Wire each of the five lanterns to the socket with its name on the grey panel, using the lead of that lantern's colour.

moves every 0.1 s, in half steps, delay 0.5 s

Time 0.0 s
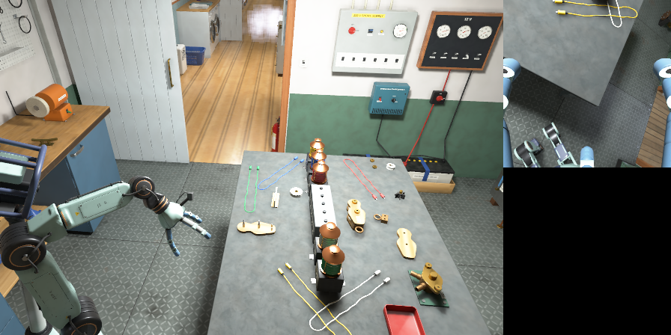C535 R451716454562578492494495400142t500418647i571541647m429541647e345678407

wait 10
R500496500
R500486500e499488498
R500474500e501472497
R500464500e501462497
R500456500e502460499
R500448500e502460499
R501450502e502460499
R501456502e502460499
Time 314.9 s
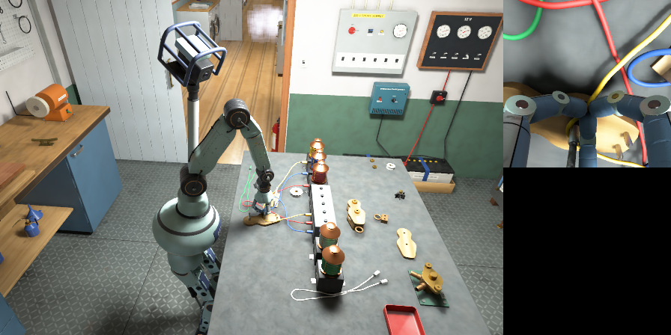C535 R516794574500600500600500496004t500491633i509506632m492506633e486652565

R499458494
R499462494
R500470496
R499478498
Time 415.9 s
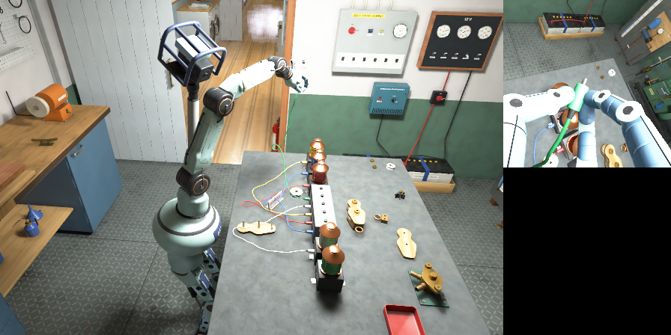C535 R567658660564561547563494422006t500476646i506500647m496501646e466645577

R487458384499520503500
R485468380497520504500
R483478377496524504500
R481486376496526506500
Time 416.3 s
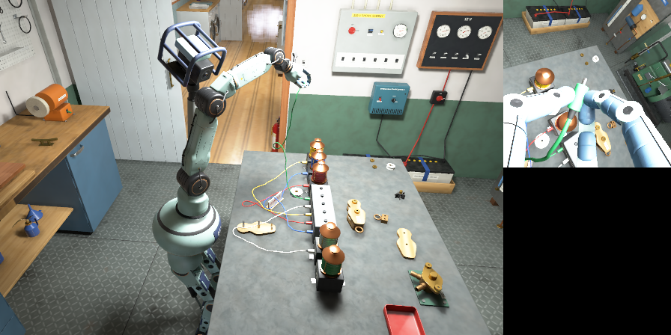C535 R566644636569561539553494416006t500477645i506500647m497502646e459640567

R481494376497526508500
R481500376496528511500
R480506374496530511500
R479510376497530508500
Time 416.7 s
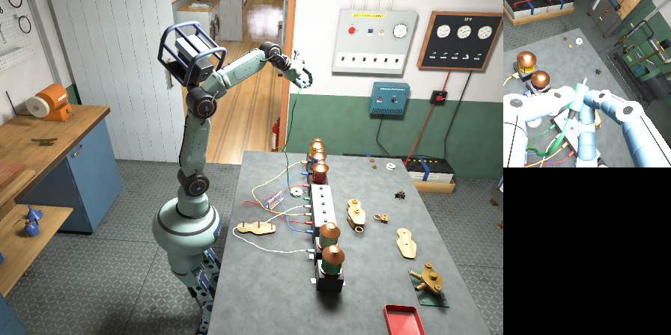C535 R563636609573563528540494409006t500477645i506500647m497502646e451638559

R478514375496530506500
R480522378498530505500
R482530377499532503500
R483534379499532503500
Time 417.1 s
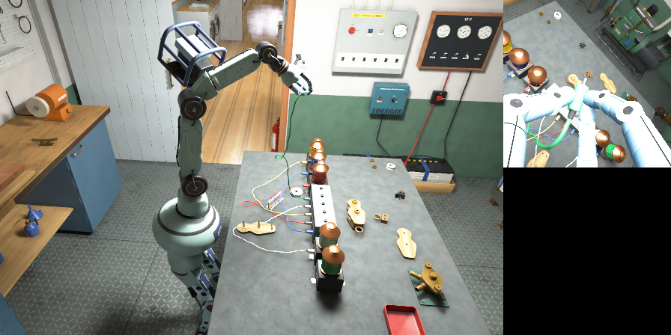C535 R558635582573567512522495402006t500477645i506500647m497502646e442637555

R483542381499532503500
R483550381498532501500
R485558385498530501500
R485564385498530501500
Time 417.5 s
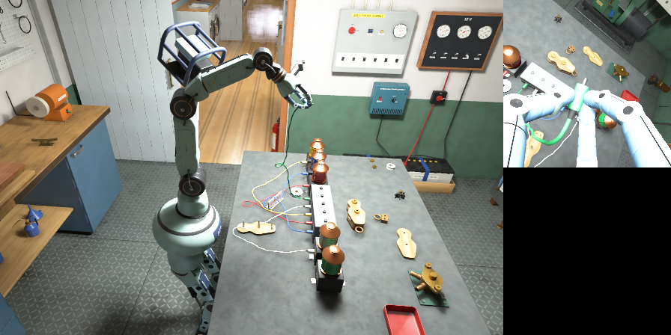C535 R554639554571570496500495400006t500477645i506500647m497502646e435637555

R485570389498528501500
R486574391498526501500
R489580396498526501500
R490588402498524501500
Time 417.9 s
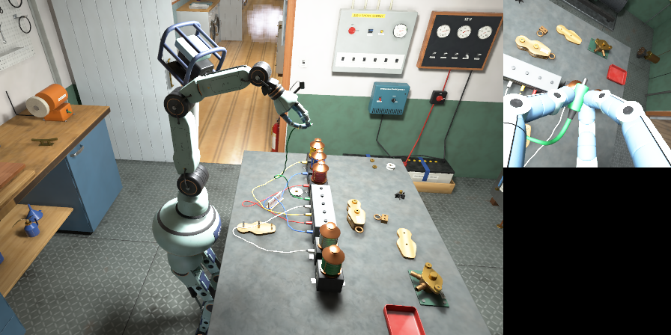C535 R550648528568571480477495403006t500477645i506500647m497502646e430637558

R490596411498520501500
R490604418498518501500
R495612431498516501500
R497618444498512501500
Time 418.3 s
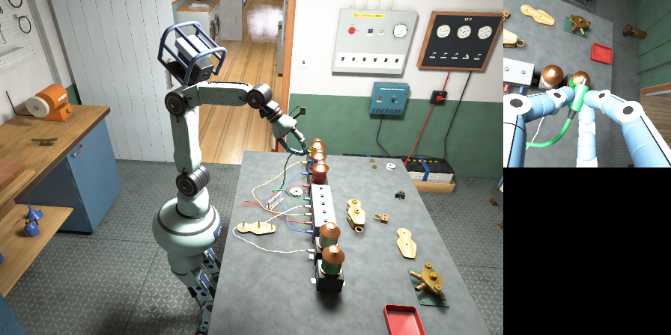C535 R546663504563571467459494409006t500477645i506500647m497502646e431637561

R497622454500510500500
R498626465
R500620473499498503500
R501610479500492504500
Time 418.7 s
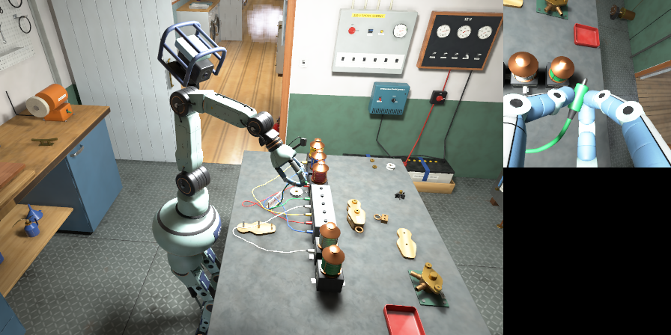C535 R544684486557571458446494416006t500477645i506500647m497502646e436637560

R502588486503490505500
R501568488503488505500t500516493i474488481m522488483
R501556493502488504500t500514494i476490483m519489485
R501554493502488504500t500512495i478491485m518490487
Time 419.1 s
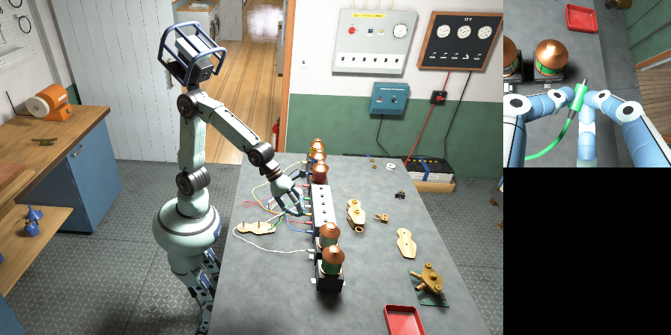C535 R544711477555571456442494419006t500477645i506500647m497502646e444637555

R501552493502486504500
R504552494502486504500
R505562493502484504500
R506570495503482505500t500513495
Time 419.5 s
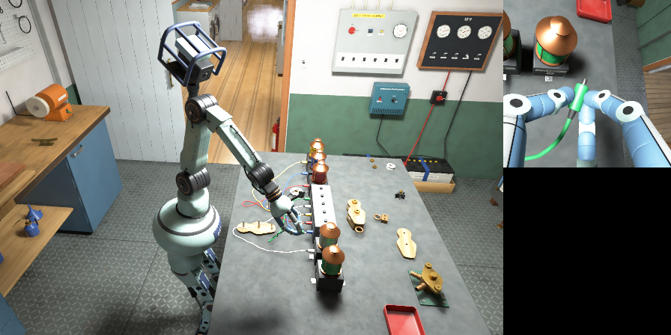C535 R544729474555574461449493414006t500477645i506500647m497502646e453639548

R508584494504476507500
R513598494504474507500
R518610496503474505500
R523612497503474505500
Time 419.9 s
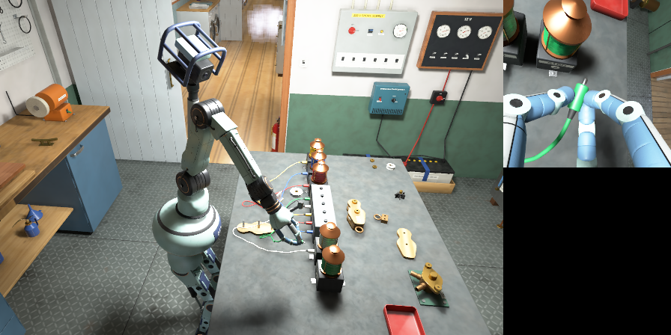C535 R545741473557576468458493409006t500477645i506500648m496502646e459641541

R524604499502482504500t500515493i476489482m520489484
R524586499501490502500t500517492i473488480m523487482
R523568502500494500500t500519491i471487477m525486479
R522552500500496500500
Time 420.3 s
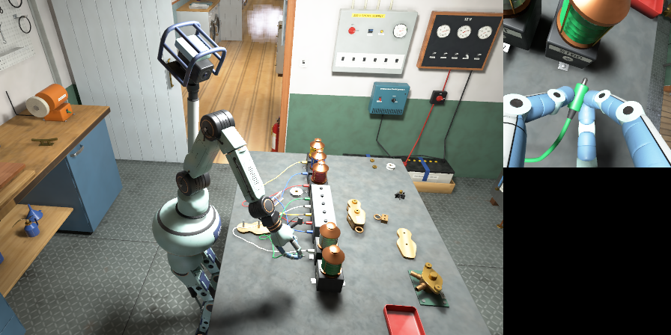C535 R547760472557579480475494403006t500476646i506500648m496502646e469647530

R519534497t500516493i474488480m522488482
R513526500t500512495i478491485m518490487
R507512501
hold
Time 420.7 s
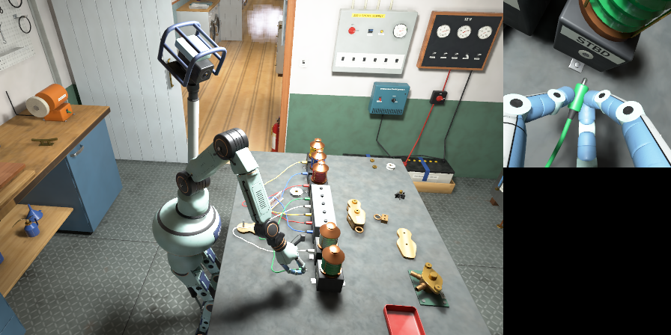C535 R553782472557581489487495401006t500477645i506500647m497502646e482659517

hold
R509496500499500498500
R518494500500500496500t500513495i477490484m519489486
R521496501
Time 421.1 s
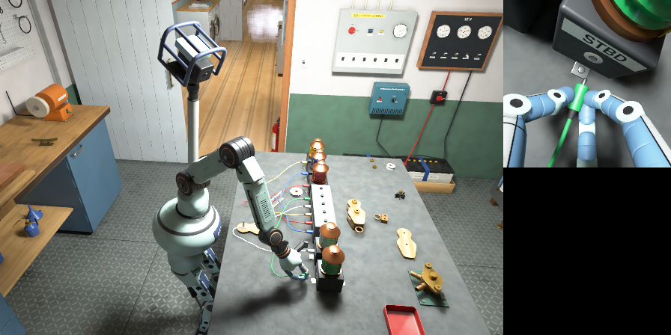C535 R556789472557581489488495401006t500477645i506500648m496502646e488666513

R518496500
R513496500499500498500t500514494
R511498499
R509500500
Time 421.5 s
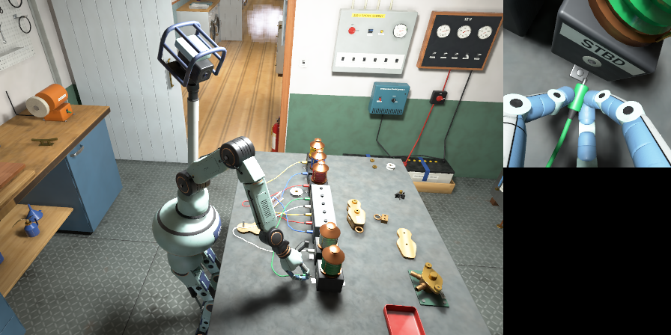C535 R557789472558581489488495401006t500477645i506500648m496502646e488666513

R506500499
R504500500
hold
Rt500516493i475489481m521488483
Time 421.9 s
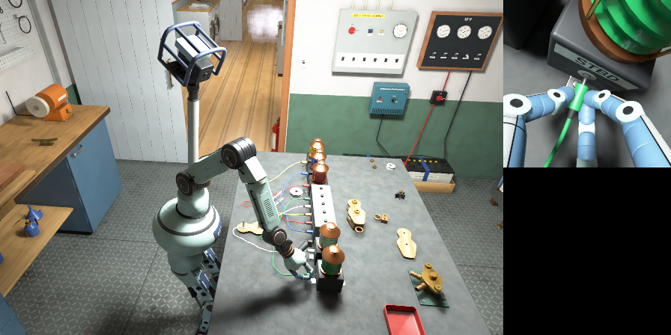C535 R561788472560580489488495401006t500476646i506500648m496502646e489667513

Rt500518492i473487479m524487481
Rt500520491i470486476m526486478
hold
hold
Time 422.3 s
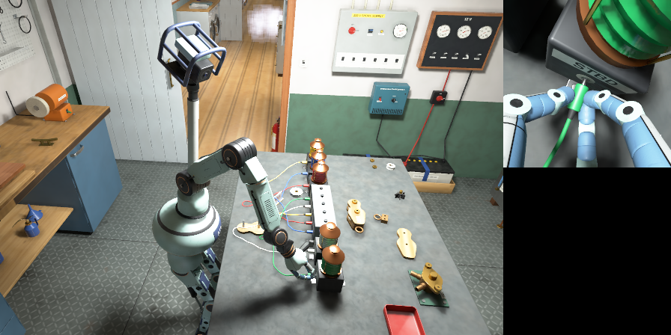C535 R562788472560580489488495401006t500477646i506500647m496502646e490668513

R506500499
R508498498
R511498499
R511500499
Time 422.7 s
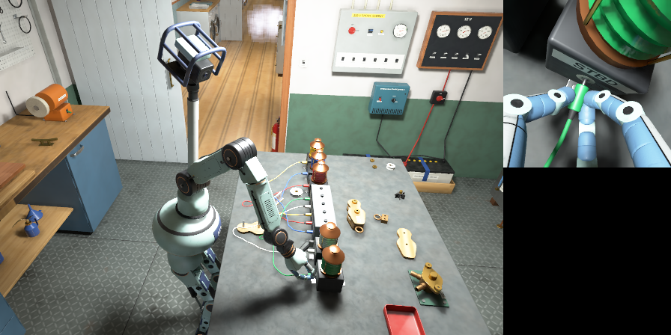C535 R562788472560580489488495401006t500477645i506501647m496502646e490668513

R511500499i471486476
Rm526485478
R504500500
R502502499
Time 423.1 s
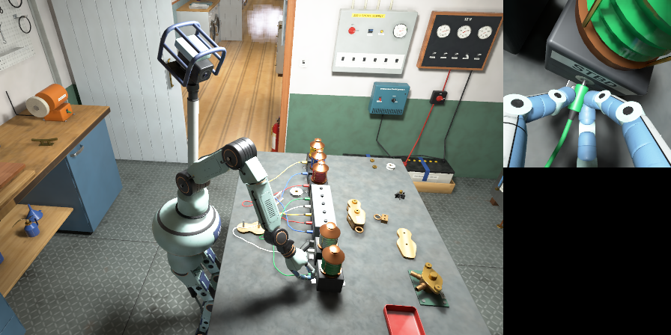C535 R563788472559580489488495401006t500477645i506501647m496502646e490668513

R500502500
R498500501
hold
Rt500513494i477489483m520489485
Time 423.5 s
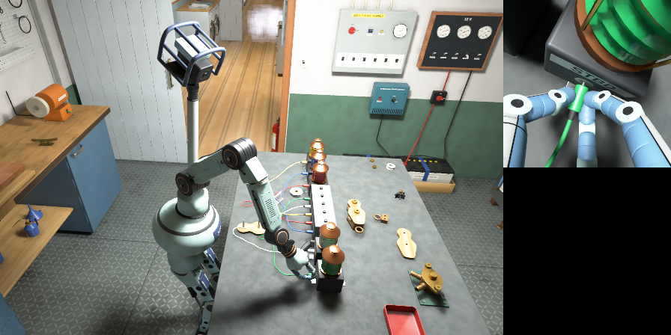C535 R563787472559580489488495401006t500477645i506501647m496502646e490668513

Ri478490484m519489486
hold
Rt500494500i494500496m502499497
Rt500488499i504506500m494503500
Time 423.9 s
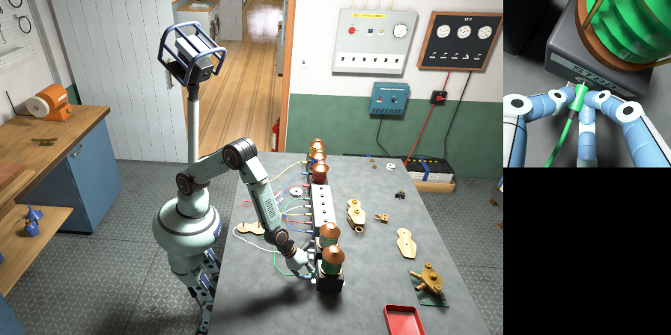C535 R563788472560580489488495401006t500477645i506501647m496502646e490668513

Ri504506500
Rt500492500i503505500m495503501
Rt500500501
Rt500504502
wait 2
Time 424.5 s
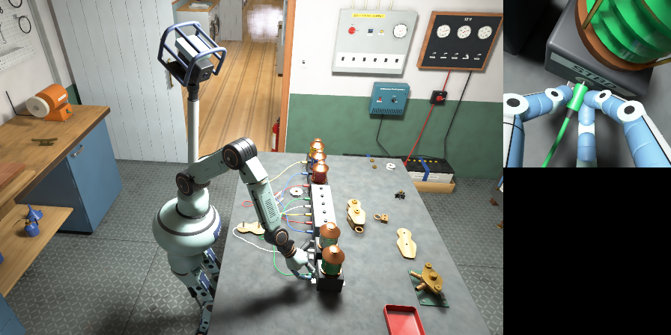C535 R563788472560580489488495401011t500472645i507501647m494502646e490668513

hold
hold
R499502498
R497504499
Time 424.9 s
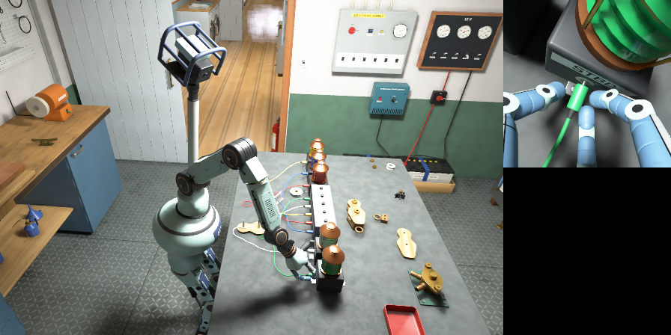C535 R563788472560580489488495401021t500467646i510506647m490505647e490668513

R496506502
R497506504
hold
R501500502
hold
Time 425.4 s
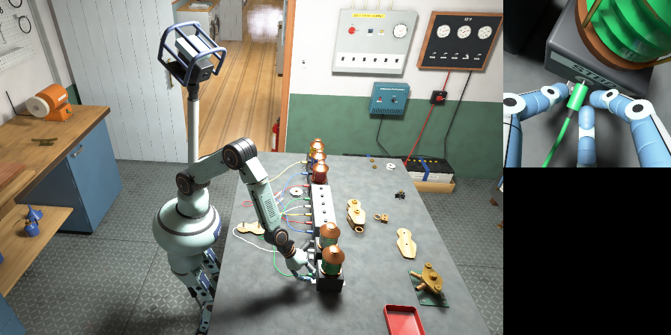C535 R563788472560580489488495401020t500470647i510506647m490505647e490668513

hold
Rt500505500i495497500m505498500
hold
Rt500505500i495497500
Rt500505500i496497499m504498499
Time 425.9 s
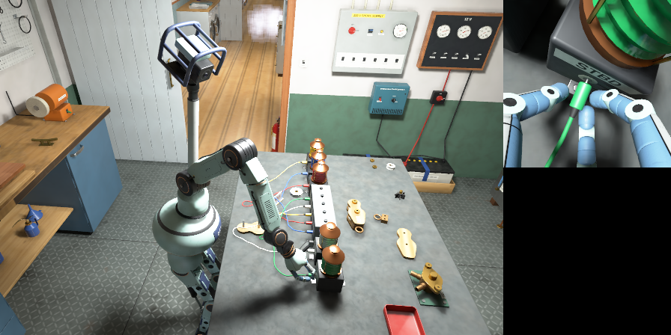C535 R562789472560580489488495401020t500470647i510506647m490505647e490668513

Rt500505500m504498499
Rt500501500m503499499
Rt500514493i480489485m519489486
Rt500527485i466480468m533481469
Rt500535476i459477452m540477453
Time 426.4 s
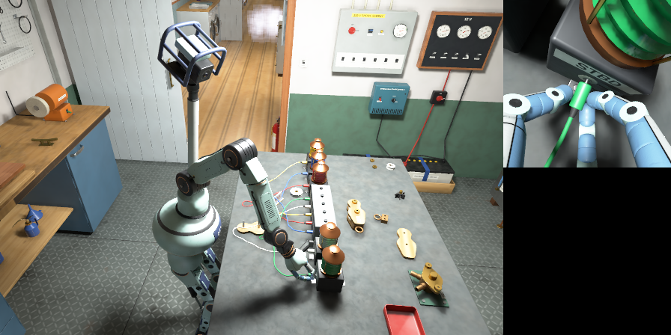C535 R562789472560580489488495401011t500475647i507504648m493504647e490668513

Rt500534478i460477454m539478455
Rt500535477i459477452m540478453
R502500499t500535477i459476450m540477452
R506500499m540477451
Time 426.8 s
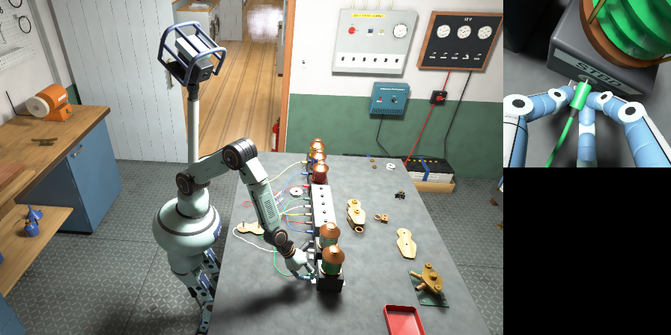C535 R563789472560579489488495401007t500477646i505503647m494503647e490668513

R511500499t500535476
R514500497
R519500497
R519500497t500535477
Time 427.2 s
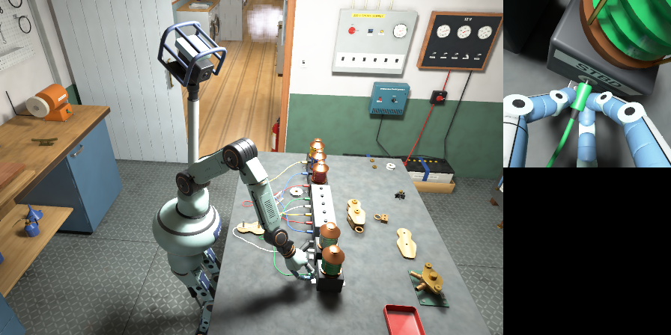C535 R563789472560580489488495401005t500479645i505503646m495502646e491668513

R521500496
R516502496
hold
hold
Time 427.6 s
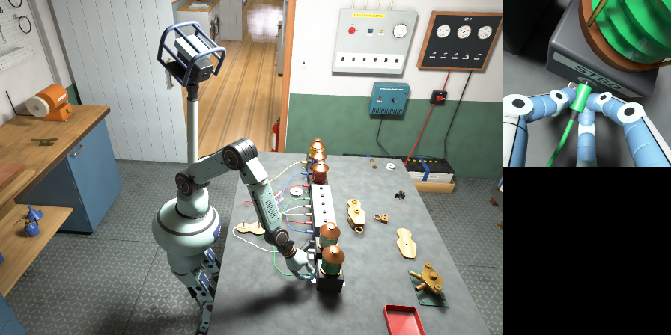C535 R563789472559580489488495401005t500479645i504503646m495502646e491669513

R510500497
R504500498
R499500498
R497500499
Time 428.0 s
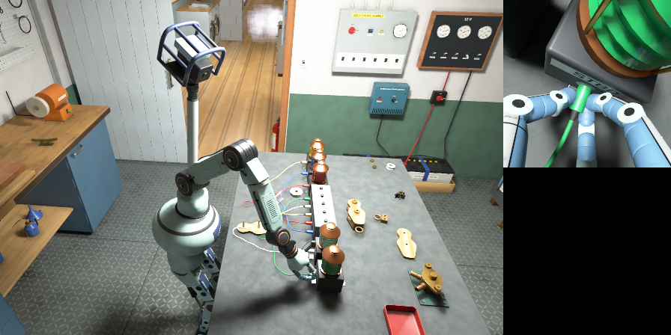C535 R564789472559580489488495401005t500479645i504503646m494502646e492669513

hold
hold
hold
hold
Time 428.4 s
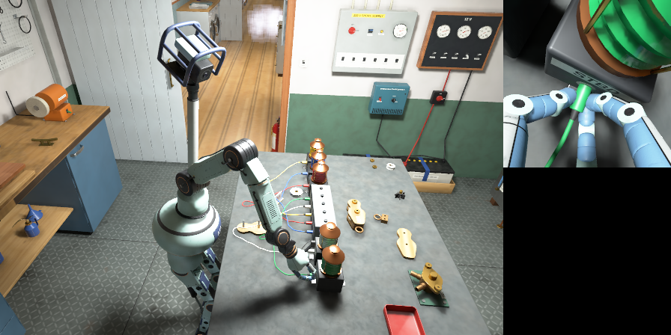C535 R564789472560580489488495401005t500479645i504503646m495502646e491669513

Rt500500497i485491488m514493490
Rt500481500i504502501m497503501
Rt500479498
Rt500477499
Rt500498501
Rt500508503m499500500
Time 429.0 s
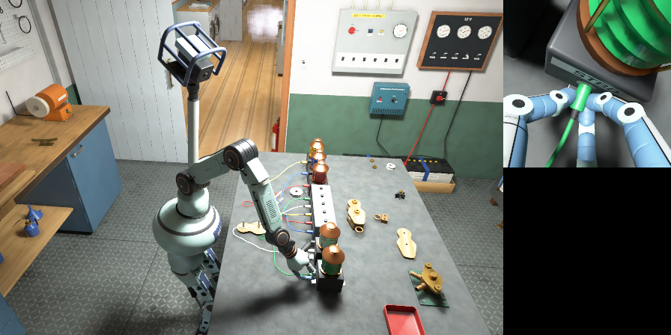C535 R564789472560579489488495401005t500479645i504503646m495502646e491669513

Rt500513502
hold
Rt500504500
hold
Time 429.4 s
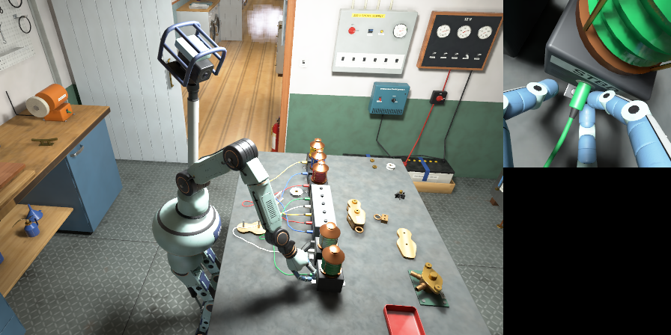C535 R564789472560579489488495401025t500456644i508504647m492505647e491669513

hold
hold
R493488499t500509501i511506500m490506500
R487476500
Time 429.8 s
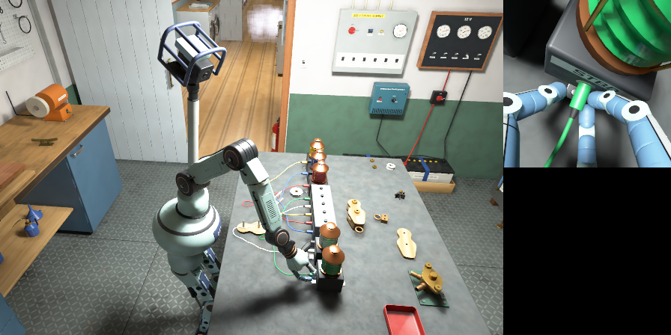C535 R564789472560580489488495401018t500468646i508505647m491505647e491669513

R482470513500498504500t500508500i510506499
R481470534501494511500m495503500
R486472558499490516500
R489474572496486520500
R490474570492486520500
R492470564487488518500
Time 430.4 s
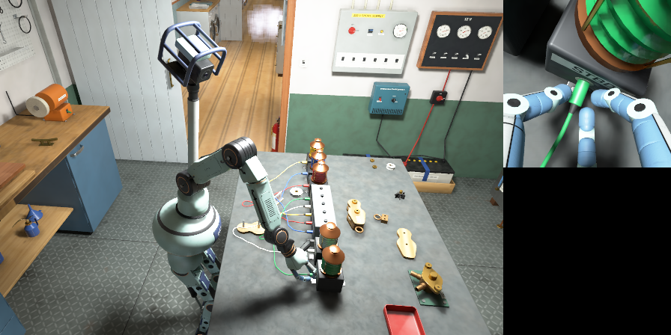C535 R563786472560579489488495401022t500475647i514508647m486508647e489667514

R502464566481488512500
R513456576478484504500
R524452593478480495500
R528454602479480488500
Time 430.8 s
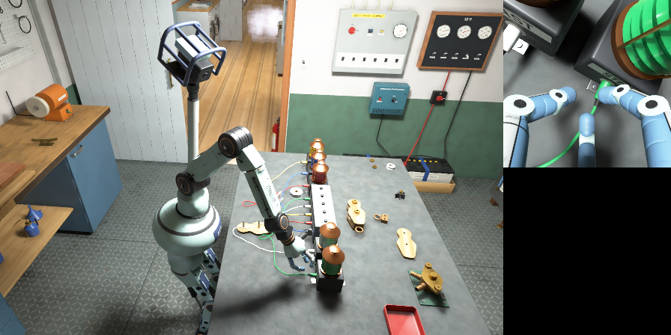C535 R559780483552585492495493400028t500478646i519511646m481511647e486659522

R525462599483480488500
R518472596488480488500
R515482602489478487500
R514486614493474486500
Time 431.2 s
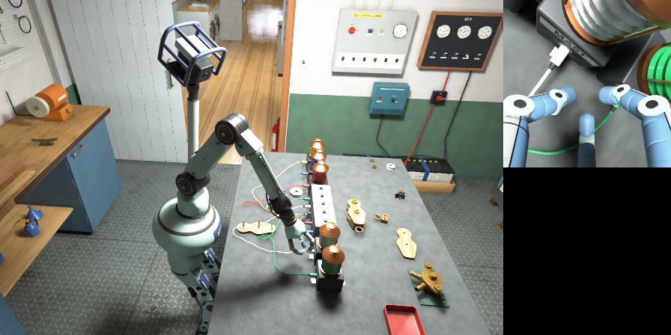C535 R559772498546588484507479403028t500478646i519511646m481511647e482652535

R509492614499472485500
R508496610505470487500
R501502609511470490500
R492508611515470495500
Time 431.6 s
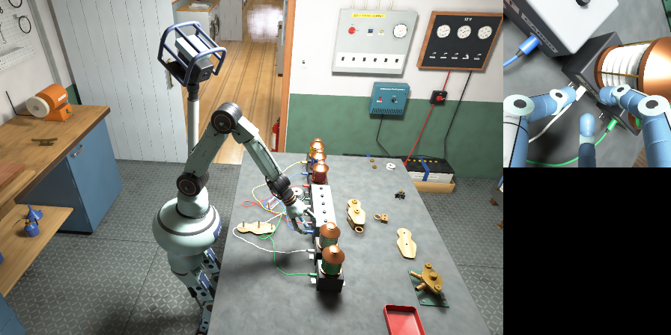C535 R564764519556581480519465408028t500478646i519511646m481511647e477647546

R483514614517470498500
R471518613519470502500
R461522611521468505500
R452526606521468510500
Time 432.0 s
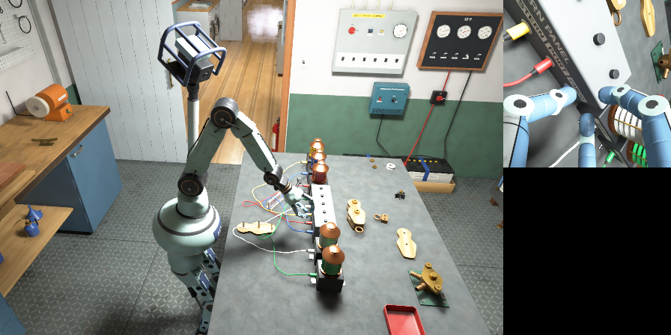C535 R566762544567574491533460415028t500478646i519511646m481511647e475645553

R442528598519470515500
R434530591519472520500
R432528578517474521500
R434526566514476520500
